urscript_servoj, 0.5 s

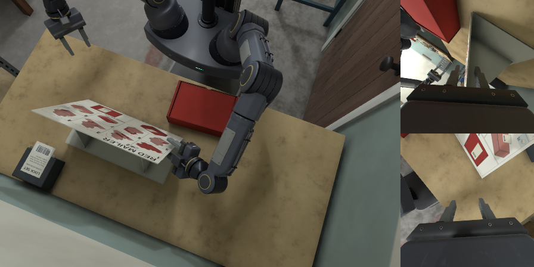R joints 19 -2 1 110 -1 57 -85, 386 -313 181, 24 24 -94, 89 -43 12, 54. L joints 10 52 1 61 33 90 95, 555 130 126, -24 -83 -50, 87 5 -49, 35. Torso joints 443. Base. Camera 689 309 1049, -23 -11 -97, -44 90 1
servoj([0.3290, -0.0384, 0.0132, 1.9208, -0.0148, 0.9951, -1.4921]) # right
rq_move(130) # right
servoj([0.1793, 0.9137, 0.0235, 1.0674, 0.5817, 1.5690, 1.6662]) # left
rq_move(174) # left
set_torso([0.443])
set_base([0.000, 0.000, 0.0000])

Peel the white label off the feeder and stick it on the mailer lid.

servoj([0.3318, 0.0142, 0.0051, 1.8813, 0.0318, 0.9418, -1.5966]) # right
servoj([0.1955, 0.9168, 0.0205, 1.0144, 0.5767, 1.6207, 1.6783]) # left
rq_move(172) # left
